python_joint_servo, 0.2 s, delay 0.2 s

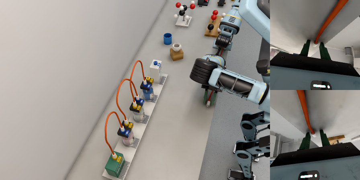R joints 124 50 -131 126 -117 97 -11, 375 -376 16, 2 -63 -78, 100 3 0, 33. L joints 124 -4 -126 103 -80 92 13, 355 95 16, -2 65 -76, -100 -3 0, 33. Torso joints 404. Base. Camera 292 926 1103, 35 -55 -76, -91 -41 -12
right.servo_j([2.162, 0.876, -2.290, 2.193, -2.039, 1.692, -0.192])
right.gripper.move(0.033)
left.servo_j([2.164, -0.070, -2.198, 1.798, -1.401, 1.606, 0.233])
left.gripper.move(0.033)
torso.move(0.404)
base.move(0.000, 0.000, 0.000)

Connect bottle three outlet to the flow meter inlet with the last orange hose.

right.servo_j([2.156, 0.875, -2.293, 2.186, -2.044, 1.682, -0.192])
right.gripper.move(0.002)
left.servo_j([2.162, -0.069, -2.199, 1.793, -1.399, 1.605, 0.237])
left.gripper.move(0.003)
